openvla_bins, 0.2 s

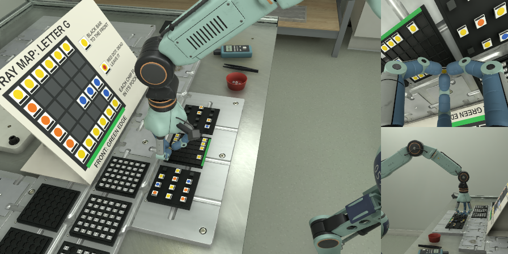R -51 56 775, 5 71 70, -96 22 -15, 9, tips 0 -13 133, 11 6 133, -11 6 133. Base. Camera 606, -5 -71 -70

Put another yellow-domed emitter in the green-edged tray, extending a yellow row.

131 121 136 124 84 85 0 128 128 128 128 128 128 128 128 128 128 128 128
